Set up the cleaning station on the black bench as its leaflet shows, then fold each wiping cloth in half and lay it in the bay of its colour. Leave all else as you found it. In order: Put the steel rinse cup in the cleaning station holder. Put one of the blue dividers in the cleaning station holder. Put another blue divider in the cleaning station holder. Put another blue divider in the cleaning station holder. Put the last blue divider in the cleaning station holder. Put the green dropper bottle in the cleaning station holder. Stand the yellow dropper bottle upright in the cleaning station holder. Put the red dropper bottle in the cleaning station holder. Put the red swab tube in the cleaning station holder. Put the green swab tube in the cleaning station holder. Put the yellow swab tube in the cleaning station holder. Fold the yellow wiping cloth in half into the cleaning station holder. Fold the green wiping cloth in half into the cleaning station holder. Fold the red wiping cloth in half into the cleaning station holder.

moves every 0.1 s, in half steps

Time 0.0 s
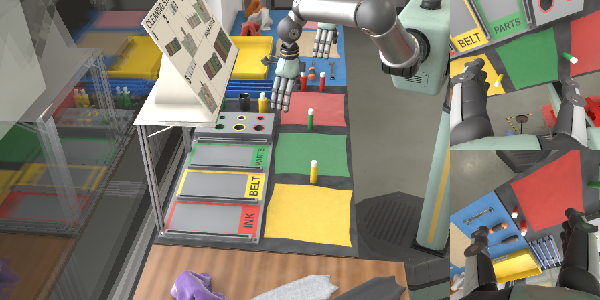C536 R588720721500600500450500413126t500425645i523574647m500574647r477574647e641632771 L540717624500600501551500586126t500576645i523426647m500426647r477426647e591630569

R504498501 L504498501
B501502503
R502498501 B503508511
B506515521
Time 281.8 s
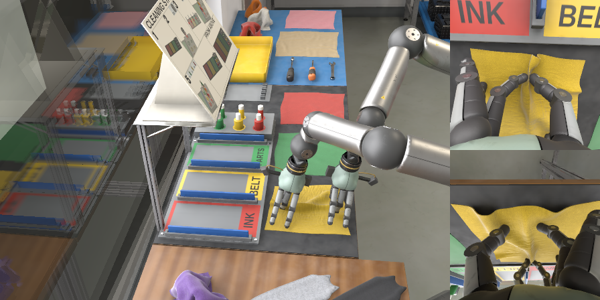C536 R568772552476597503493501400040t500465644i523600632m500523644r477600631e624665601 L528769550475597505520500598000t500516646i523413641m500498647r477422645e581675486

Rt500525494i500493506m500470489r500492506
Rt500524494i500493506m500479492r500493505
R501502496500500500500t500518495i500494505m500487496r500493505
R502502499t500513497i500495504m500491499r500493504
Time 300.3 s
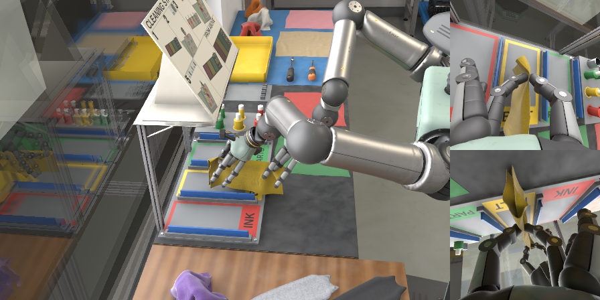C536 R522749570434575499486486402000t500487645i523589639m500504647r477590639e587653630 L483740573436569532514469594000t500516646i523413641m500498647r477422645e538664480

B504501500
B504501500
hold
B501500500
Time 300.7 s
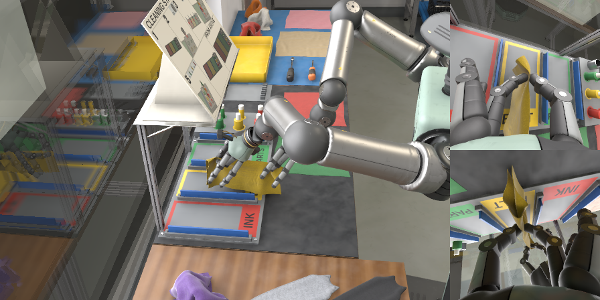C536 R521749570434575499486486402000t500487645i523589639m500504647r477590639e585653630 L481740573436569532514469594000t500516646i523413641m500498647r477422645e537664481

hold
hold
hold
L502498501
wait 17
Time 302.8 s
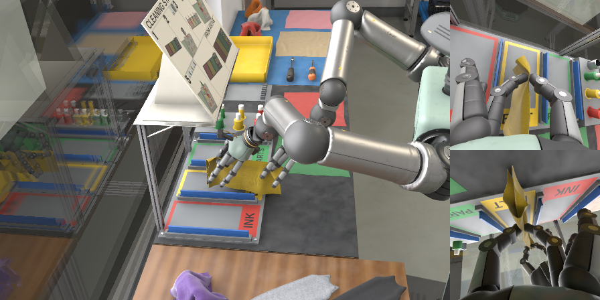C536 R521748571434575499486486402000t500487645i523589639m500504647r477590639e585653630 L482740573436569532514469594000t500516646i523413641m500498647r477422645e537664481

R494498498 L494498498
R485498493 L485498495
R478500491 L478500491499500502500
R470500489 L472500489
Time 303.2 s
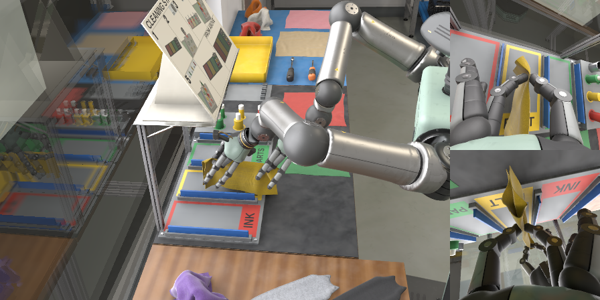C536 R517749569434575499486486402000t500487645i523589639m500504647r477590639e584654629 L478740572435569532514469594000t500516646i523413641m500498647r477422645e537665480

R468498488499500502500 L468498490501500502500
R470498489 L468498490
R470498489 L469498491
R468498488501500502500 L469498491499500502500
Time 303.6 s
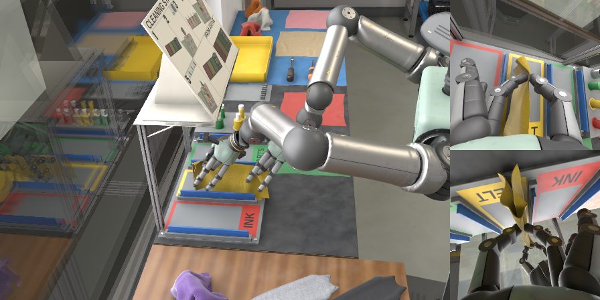C536 R509749567433574499486486402000t500487645i523589639m500504647r477590639e582657626 L470740570435568532514469594000t500516646i523413641m500498647r477422645e536667478

R468498488 L469498491
R469500491e489508480 L471500491499498502500
R473502494 L472502496
R477502499 L476504503499500504500
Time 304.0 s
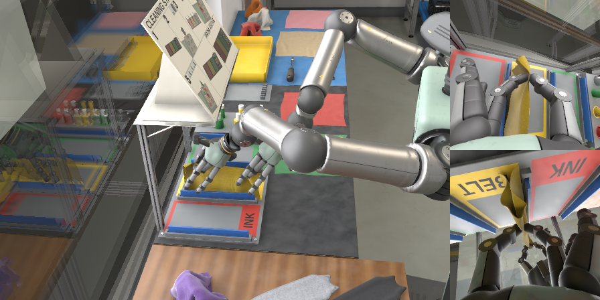C536 R502749565433574500486486402000t500487645i523589639m500504647r477590639e580658622 L463741568434568532514469594000t500516646i523413641m500498647r477422645e535668478

R484506510498500501500 L483508514495502503500
R492508519 L493510523494500500500
R498508527496500499500 L501508530494500500500
R504506528494500498500 L506506533494500500500
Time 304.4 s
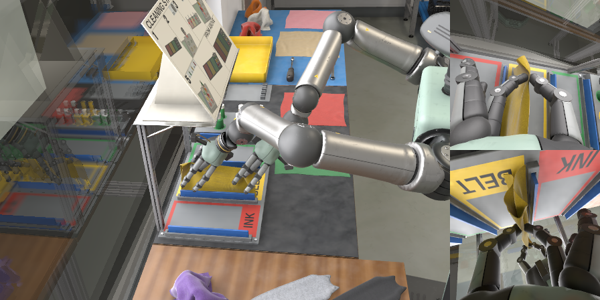C536 R500751569433574498485484402000t500487645i523589639m500504647r477590639e580660626 L461743573434569529515474595000t500516646i523413641m500498647r477422645e534669485

R506506529494500498500 L506508533494500498500
R506508529494500498500 L506510533492500498500
R506512527492498498500 L506512533490502497500
R505514525492498498500 L507516531490502497500
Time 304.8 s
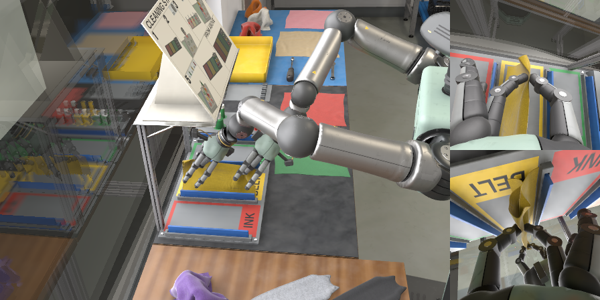C536 R501754575434575494486479403000t500487645i523589639m500504647r477590639e582663634 L462746580435572525515479597000t500516646i523413641m500498647r477422645e534670495

R504514526492500498500e510512530 L508518530489500495500
R505514525491500495500 L508518530489500495500
R506514523491498495500 L506516529489502495500
R504516520491498495500 L504520526487502494500
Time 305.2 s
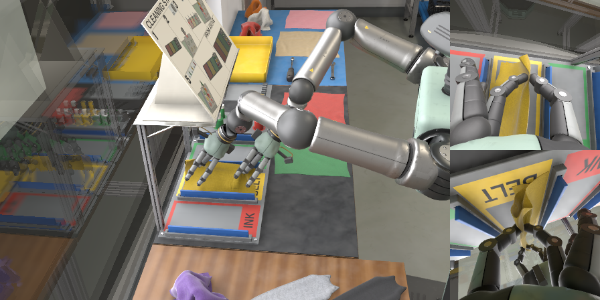C536 R502758580437577488486474405000t500487645i523589639m500504647r477590639e585665641 L463751587439577519515487598000t500516646i523413641m500498647r477422645e535672506

R505518518491498495500 L505524525487500494500
R503518518491498495500 L504524522488500492500
R503516518493498496500 L504524522488502492500
R504516516493496496500 L504524520488502492500
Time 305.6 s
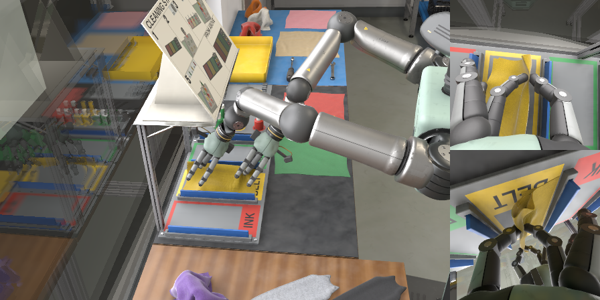C536 R502762584440578483486468406000t500487645i523589639m500504647r477590639e587669647 L464757592444582512515496599000t500516646i523413641m500498647r477422645e538677519

R503512511493498496500 L504518516489500495500
R502508507495500496500 L505512510493500496500
R501504502 L503504503
hold
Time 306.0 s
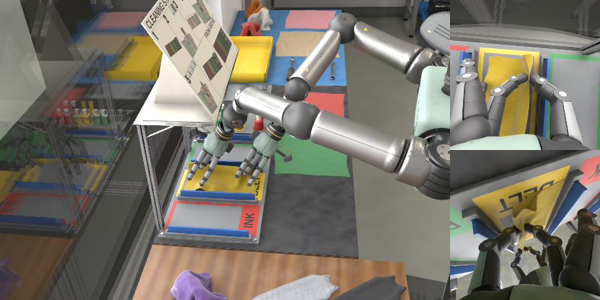C536 R503764585442579480486465407000t500487645i523589639m500504647r477590639e588672650 L464760594446584508515500599000t500516646i523413641m500498647r477422645e541680527

hold
L502498499
hold
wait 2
L503498497
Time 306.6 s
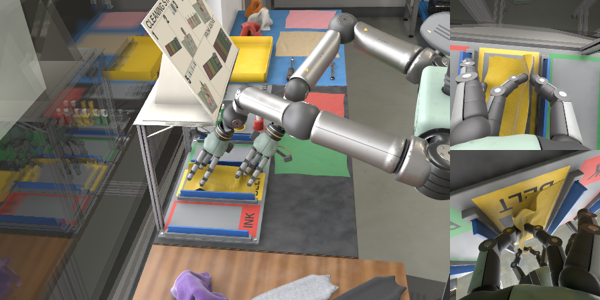C536 R503764585442579480486466407000t500487645i523589639m500504647r477590639e588672650 L464760594446584509515500599000t500516646i523413641m500498647r477422645e541680527

hold
hold
hold
R500490494502500501500 L500490492501500502500
